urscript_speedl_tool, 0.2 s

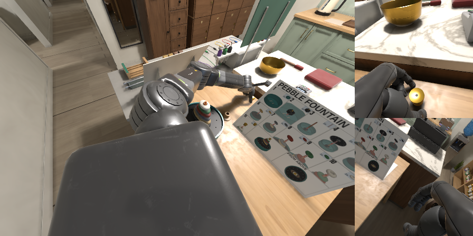R 425 302 -265, -8 99 12, 82 0 57, 30, tips 15 24 124, 24 69 125, 6 70 125, -10 40 66, -22 40 60. L 498 590 552, 42 88 -21, -44 0 -90, 30, tips 16 -16 124, 15 -78 126, 6 -44 74, -10 -40 66, -22 -39 59. Base. Head 75 56. Camera 605, 0 83 55, 100 0 0

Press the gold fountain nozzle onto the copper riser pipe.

speedl(in_tool([0.000, 0.000, 0.000, 0.00, 0.00, 0.00]), a=5) # right
rq_move(175) # right
set_thumb([0.000, 0.000, 0.000]) # right
set_index([0.000, 0.000, 0.000]) # right
set_middle([0.000, 0.000, 0.000]) # right
set_ring([0.000, 0.000, 0.000]) # right
set_little([0.000, 0.000, 0.000]) # right
speedl(in_tool([0.000, 0.000, 0.000, 0.00, 0.00, 0.00]), a=5) # left
rq_move(190) # left
set_thumb([0.000, -0.009, 0.000]) # left
set_index([0.000, 0.019, 0.000]) # left
set_middle([0.000, 0.000, 0.000]) # left
set_ring([0.000, 0.000, 0.000]) # left
set_little([0.000, 0.000, 0.000]) # left
set_base([0.000, 0.000, 0.00])
set_head([0.00, 0.00])
